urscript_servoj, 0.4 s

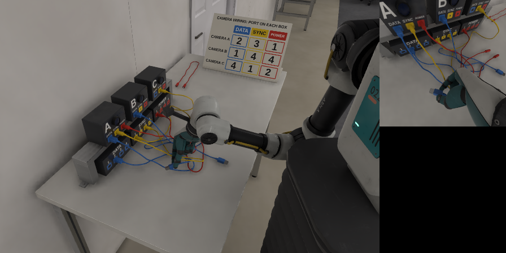R joints -2 10 116 -2 -92 89, 421 -287 77, 28 44 -85, 22 -89 -39, 3, tips 15 35 125, 16 60 126, 7 45 63, -10 43 56, -22 42 51. Torso joints 452. Base. Camera 398 350 722, -3 -79 -62, -100 3 1
servoj([-0.0433, 0.1670, 2.0313, -0.0332, -1.6084, 1.5613])
rq_move(248)
set_thumb([0.015, 0.035, 0.125])
set_index([0.016, 0.060, 0.126])
set_middle([0.007, 0.045, 0.063])
set_ring([-0.010, 0.043, 0.056])
set_little([-0.022, 0.042, 0.051])
set_torso([0.452])
set_base([0.000, 0.000, 0.0000])

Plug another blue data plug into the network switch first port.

servoj([-0.0421, 0.1697, 2.0306, -0.0293, -1.6124, 1.5604])
rq_move(255)
set_thumb([0.016, 0.046, 0.122])
set_index([0.017, 0.049, 0.122])
set_ring([-0.011, 0.043, 0.055])
set_little([-0.021, 0.042, 0.051])
set_base([-0.001, -0.001, 0.0097])
